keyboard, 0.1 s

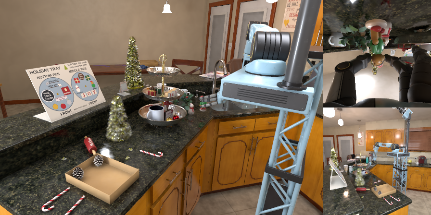R 352 549 1657, -88 29 37, -41 -7 -91, 31, tips 0 -27 176, 30 101 174, 0 27 178, -30 98 175. Base. Camera 681, 1 35 94, 100 -1 0

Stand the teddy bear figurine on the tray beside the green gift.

> a6 r21 s4 i1 q3 x15
